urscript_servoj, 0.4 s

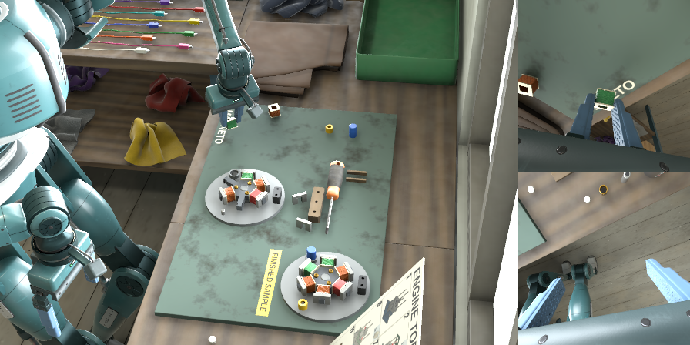R joints 97 78 -95 123 -88 91 -135, 360 -329 206, 0 0 -100, 0 -100 0, 110. L joints 93 66 -121 114 80 -82 5, 332 358 65, -22 23 -95, -71 -70 -1, 24. Torso joints 386. Base. Camera 1041 -1035 1301, -31 67 -67, 92 38 -5
servoj([1.6978, 1.3574, -1.6631, 2.1466, -1.5304, 1.5828, -2.3533]) # right
rq_move(0) # right
servoj([1.6247, 1.1478, -2.1171, 1.9963, 1.3930, -1.4357, 0.0941]) # left
rq_move(199) # left
set_torso([0.386])
set_base([0.000, 0.000, 0.0000])

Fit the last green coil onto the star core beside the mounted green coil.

servoj([1.5264, 1.3361, -2.0344, 2.2828, 1.0959, -1.0098, 0.5186]) # left
rq_move(254) # left
set_base([0.000, 0.000, -0.0004])
